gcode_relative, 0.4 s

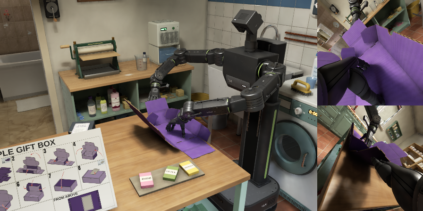R 536 -273 43, 24 15 -96, 48 84 25, 25, tips 46 87 63, 22 121 81, 4 128 86, -15 122 82, -34 104 71. L 567 32 13, 1 -2 -100, -15 99 -2, 81, tips 13 8 103, 17 -89 104, 3 -90 105, -11 -90 102, -24 -88 86. Base. Camera 1286 1137 765, -44 -80 -41, -87 49 -3

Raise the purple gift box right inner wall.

T1 G91 G1 X-0.4 Y33.4 Z27.3 A-0.4 B0.2 C0.2 S25.5
T1 M100 (index) 0.5 -1.1 1.0
